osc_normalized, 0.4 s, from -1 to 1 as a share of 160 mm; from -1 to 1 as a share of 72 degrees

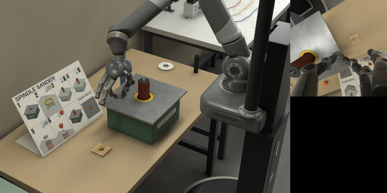R 513 232 975, 0 1 -100, 52 86 1, 20, tips 0 -21 175, 30 95 176, 0 22 177, -30 94 177. Base. Camera -483 1661 2119, 43 -71 -56, -86 -52 0

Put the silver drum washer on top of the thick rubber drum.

[-0.099, -0.472, 0.310, 0.002, -0.002, 0.135, 0.93, 0.000, 0.000, 0.000, 0.000, 0.000, 0.000, 0.000, 0.000, 0.000, 0.000, 0.000, 0.000, 0.000, 0.000, 0.000]
